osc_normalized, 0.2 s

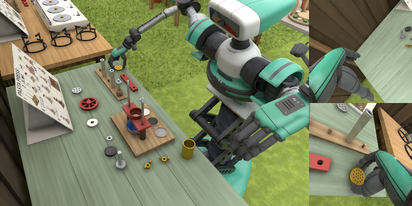R 369 -593 777, 2 -1 -100, 94 -33 2, 46, tips 15 15 125, 24 76 125, 6 76 125, -10 40 66, -21 39 60. L 459 398 1185, 0 0 -100, -95 30 0, 96, tips 15 12 123, 21 -106 124, 4 -106 125, -13 -107 122, -28 -104 102. Base. Camera 836 561 1592, -40 -63 -67, -86 51 3

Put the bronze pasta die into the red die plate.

[0.000, 0.000, 0.000, 0.000, 0.000, 0.000, 0.41, 0.006, 0.054, -0.007, -0.006, -0.026, -0.001, -0.004, -0.024, -0.001, 0.000, 0.000, -0.012, 0.000, 0.000, -0.012, 0.000, 0.000, 0.000, 0.000, 0.000, 0.000, -1.00, 0.000, 0.000, 0.000, 0.000, 0.000, 0.000, 0.000, 0.000, 0.000, 0.000, 0.000, 0.000, 0.000, 0.000, 0.000, 0.000, 0.000, 0.000]
